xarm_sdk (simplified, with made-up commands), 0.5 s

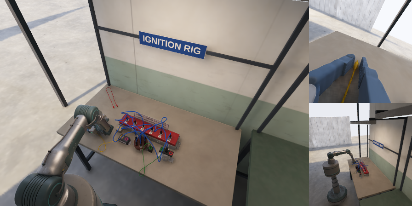R 675 177 19, 35 87 -34, 94 -34 8, 16. Base. Camera -141 -449 1179, 70 5 -71, 9 -100 2
arm.set_servo_cartesian([675.1, 177.5, 18.7, 166.3, -69.7, 82.8])
arm.set_gripper_position(156)
base.move(0.0, 0.0, 0.0)

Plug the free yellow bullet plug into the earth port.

arm.set_servo_cartesian([675.0, 177.4, 16.4, 166.6, -69.7, 82.5])
arm.set_gripper_position(4)
base.move(0.0, -0.1, 0.0)
